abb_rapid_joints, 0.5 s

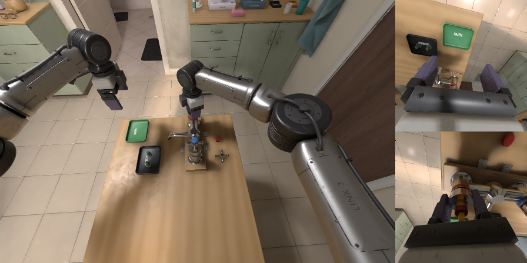R joints 93 4 -104 52 101 -81 117, 658 -13 107, 0 0 -100, -94 -34 0, 45. L joints 95 32 -87 67 92 -96 -55, 656 248 207, 0 0 -100, 100 1 0, 90. Torso joints 306. Base. Camera 231 -5 593, 55 -4 -83, -6 -100 0
T_ROB_R: MoveAbsJ [92.7,3.5,-103.5,51.6,100.5,-81.3,117.2], vmax, fine, tool0;
T_ROB_R: g_MoveTo 45.1;
T_ROB_L: MoveAbsJ [94.6,32.2,-86.9,66.7,91.6,-96.5,-55.0], vmax, fine, tool0;
T_ROB_L: g_MoveTo 89.5;
Set_torso [306.0];
Set_base [0.0,0.0,0.0];

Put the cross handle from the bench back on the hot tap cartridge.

T_ROB_R: MoveAbsJ [94.4,3.8,-103.2,52.2,101.3,-82.5,116.1], vmax, fine, tool0;
T_ROB_R: g_MoveTo 60.1;
T_ROB_L: MoveAbsJ [94.7,32.1,-86.9,66.5,91.6,-96.6,-55.0], vmax, fine, tool0;
Set_torso [304.7];
Set_base [0.0,0.1,0.0];
